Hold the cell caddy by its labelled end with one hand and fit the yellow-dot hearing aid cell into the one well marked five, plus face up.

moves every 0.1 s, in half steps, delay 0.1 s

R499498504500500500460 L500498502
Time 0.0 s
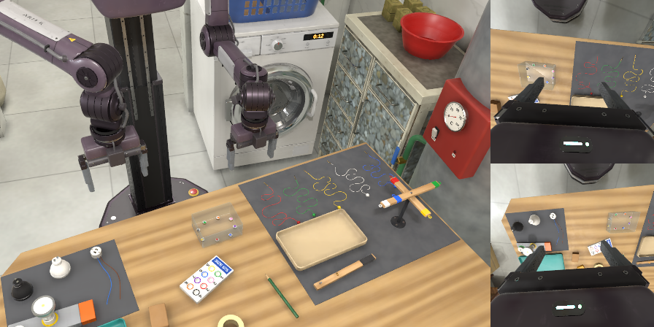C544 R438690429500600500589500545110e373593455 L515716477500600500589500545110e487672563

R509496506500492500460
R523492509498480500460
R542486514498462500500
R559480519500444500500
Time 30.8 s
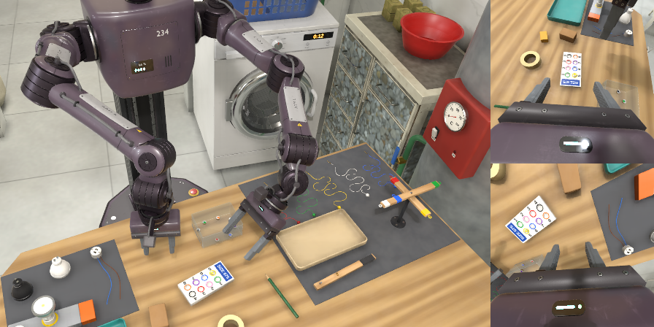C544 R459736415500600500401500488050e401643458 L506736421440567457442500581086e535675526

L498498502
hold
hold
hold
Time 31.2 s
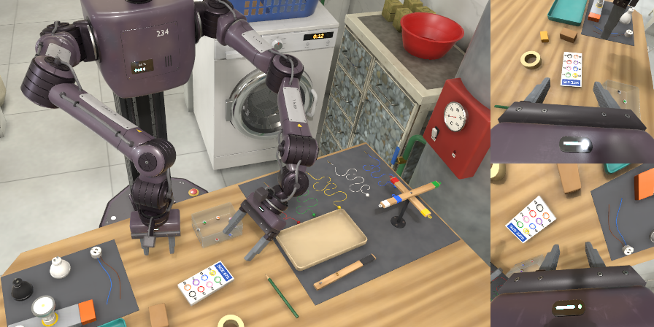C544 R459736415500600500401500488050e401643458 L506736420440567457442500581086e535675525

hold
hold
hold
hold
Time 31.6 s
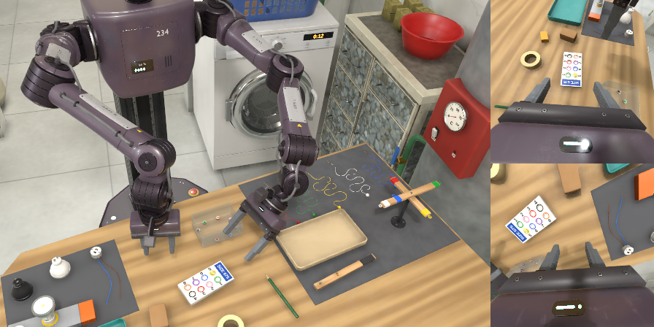C544 R459736415500600500401500488050e401643458 L506736420440567457442500581086e535675525

hold
hold
hold
hold
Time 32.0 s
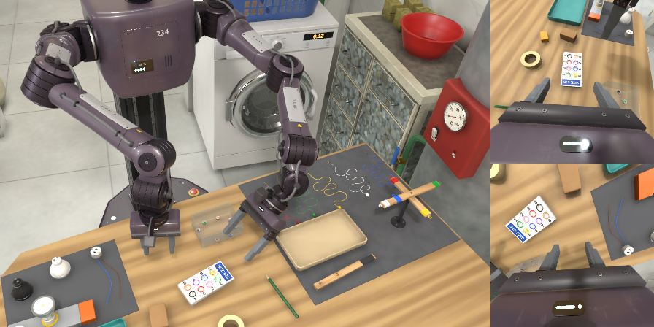C544 R459736415500600500401500488050e401643458 L506736420440567457442500581086e535675525

done
